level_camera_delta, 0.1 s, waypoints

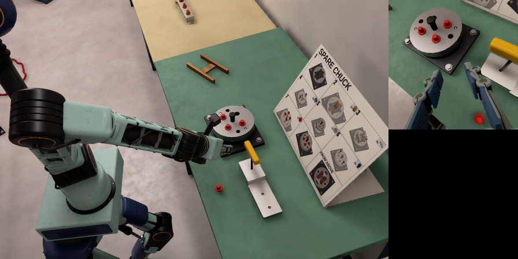R -29 903 720, 29 78 56, 89 -1 -46, 44. Base. Camera 1015, -9 75 66, 99 12 0

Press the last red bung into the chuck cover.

R487508452503500500500 B500500500
